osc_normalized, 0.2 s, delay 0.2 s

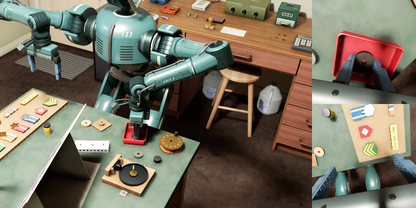R 390 -147 961, 0 0 -100, 0 -100 0, 110. L 369 244 798, 0 0 -100, -93 -37 0, 35. Base. Camera 1350 741 1707, -75 -33 -57, -43 90 5

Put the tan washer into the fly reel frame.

[0.000, 0.000, 0.000, 0.000, 0.000, 0.000, -1.00, 0.000, 0.000, 0.015, 0.000, 0.000, -0.007, 0.16, 0.000, 0.000, 0.000]
